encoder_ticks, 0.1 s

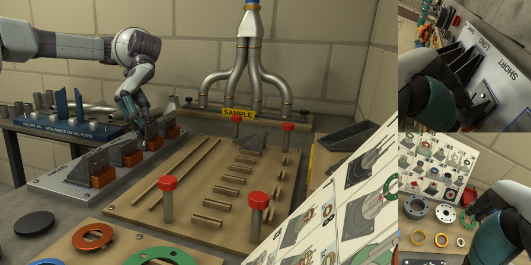R joints 137 34 -72 100 71 -97 62, 774 -60 322, 0 0 -100, 100 -1 0, 119, tips 21 -14 152, 30 130 154, 6 130 155. L joints -29 74 66 127 103 -50 -66, 553 455 52, 48 11 -87, -30 95 -5, 0, tips 21 -49 153, 29 -67 154, 5 -67 155. Torso joints 323. Base. Camera 1164 32 295, -66 68 -33, 71 70 2
3602,2437,1229,3191,2852,942,2759,119,21,-14,152,30,130,154,6,130,155,1716,2891,2798,3491,3225,1477,1302,0,21,-49,153,29,-67,154,5,-67,155,323,0,0,2048

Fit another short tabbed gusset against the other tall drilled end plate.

3602,2437,1228,3191,2852,942,2759,119,21,-14,152,30,130,154,6,130,155,1716,2891,2795,3491,3224,1480,1301,0,23,-72,144,29,-53,148,6,-58,150,323,0,0,2048
